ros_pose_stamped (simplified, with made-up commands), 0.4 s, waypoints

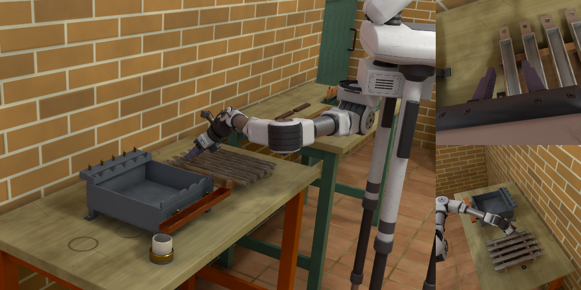R 777 -89 86, 61 -28 -74, -42 -91 -1, 47. Base. Camera 492 1777 792, 10 -94 -33, -99 -13 6
pose: {position: {x: 0.7769, y: -0.0889, z: 0.0856}, orientation: {x: 0.912, y: -0.201, z: 0.350, w: 0.074}}
gripper: {position: 0.0472}
base: {forward: 0.0000, left: 0.0000, turn_left: 0.000}

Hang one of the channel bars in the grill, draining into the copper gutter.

pose: {position: {x: 0.7840, y: -0.0928, z: 0.0348}, orientation: {x: 0.912, y: -0.204, z: 0.347, w: 0.079}}
gripper: {position: 0.0402}
